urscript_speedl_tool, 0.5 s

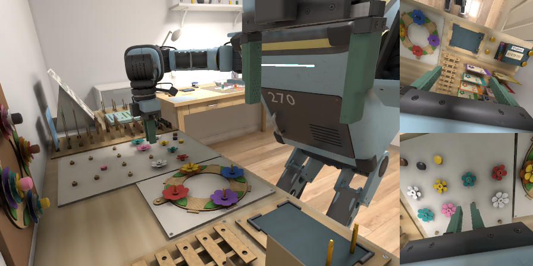R -164 243 680, 1 100 0, 50 -1 -87, 20. L 98 58 258, 0 100 0, 55 0 -84, 110. Base. Camera 298, -2 33 94, 100 7 0

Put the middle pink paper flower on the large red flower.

speedl(in_tool([-0.023, -0.095, 0.026, 0.01, -0.01, 0.02]), a=5) # right
rq_move(210) # right
speedl(in_tool([0.000, 0.000, 0.000, 0.00, 0.00, 0.00]), a=5) # left
rq_move(0) # left
set_base([0.000, 0.000, 0.000])
